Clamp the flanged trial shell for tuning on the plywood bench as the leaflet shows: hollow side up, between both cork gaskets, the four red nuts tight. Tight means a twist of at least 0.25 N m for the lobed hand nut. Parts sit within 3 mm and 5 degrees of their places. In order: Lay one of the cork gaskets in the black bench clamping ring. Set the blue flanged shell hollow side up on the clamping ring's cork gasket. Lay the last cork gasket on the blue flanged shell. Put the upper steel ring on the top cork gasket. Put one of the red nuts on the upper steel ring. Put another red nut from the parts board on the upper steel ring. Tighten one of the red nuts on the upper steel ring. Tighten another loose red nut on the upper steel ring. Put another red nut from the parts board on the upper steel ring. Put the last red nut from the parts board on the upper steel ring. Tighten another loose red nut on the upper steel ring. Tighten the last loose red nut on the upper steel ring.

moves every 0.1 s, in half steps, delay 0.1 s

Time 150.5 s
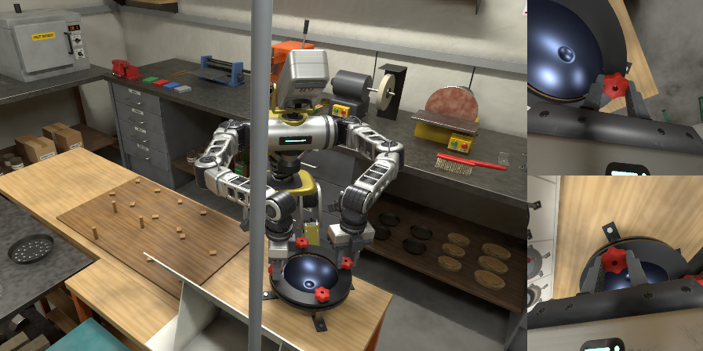C530 R520681438501600500501500600033e470635490 L567681446500600500597500523033e604628508

R500500500500500500519 L498500500500506500519
hold
hold
hold
L502498500
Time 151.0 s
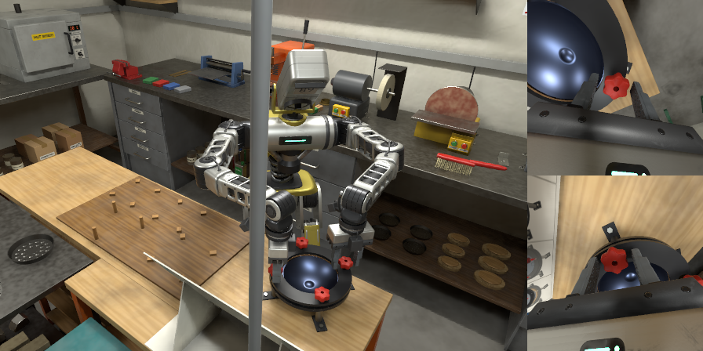C530 R520681438500600500501500600052e470635490 L567681446500600500598500521052e604628508

R498482498500506500500 L502482500
R496456496500508500500 L500460500
R496428502500502500500 L500436506
R493412511500496502500 L505418510500502500500
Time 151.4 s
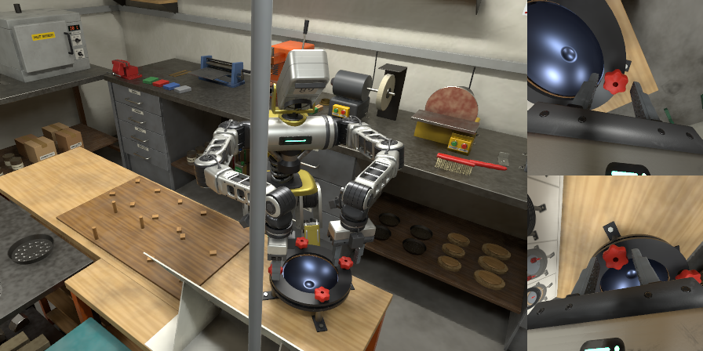C530 R519677437501600500505500600052e471633490 L567677446500600500598500520052e604626508

R488410527500492502500 L514414523500506500500
R481422546500488500500e461454515 L519422537502508500500
R473442566500480500500e434448525 L528438554502510500500
R464460585500474500500e418450534 L535456569500514498500
